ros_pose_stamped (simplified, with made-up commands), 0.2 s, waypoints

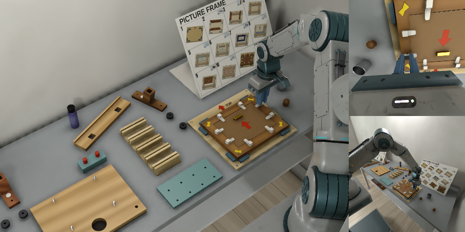R 543 -279 63, 0 0 -100, -2 100 0, 11. Base. Camera -223 643 1224, 55 -40 -73, -58 -81 0
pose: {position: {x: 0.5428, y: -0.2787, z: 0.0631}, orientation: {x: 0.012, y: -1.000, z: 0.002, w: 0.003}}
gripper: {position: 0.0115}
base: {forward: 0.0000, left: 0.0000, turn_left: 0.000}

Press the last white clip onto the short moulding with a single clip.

pose: {position: {x: 0.5437, y: -0.2788, z: 0.0625}, orientation: {x: 0.010, y: -1.000, z: 0.002, w: 0.002}}
gripper: {position: 0.0005}
base: {forward: -0.0001, left: 0.0000, turn_left: 0.000}
